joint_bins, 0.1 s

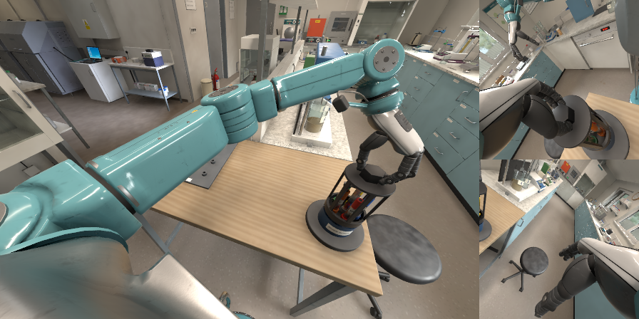R joints 22 105 5 116 96 -70 28, 415 -419 315, 0 0 -100, 100 0 0, 96, tips 15 -12 123, 21 106 124, 4 106 125. L joints 98 2 -72 53 111 -83 -51, 506 -63 250, -1 0 -100, 25 97 0, 32, tips 15 -23 124, 25 -70 126, 7 -70 125. Torso joints 354. Base. Head 34 42. Camera 123 47 517, 62 42 -67, 56 -83 0

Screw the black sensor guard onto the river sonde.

127 128 128 128 128 128 128 255 128 128 128 128 128 128 128 128 128 128 127 128 128 128 128 128 53 128 131 128 128 125 128 128 125 128 128 128 128 128 128 128
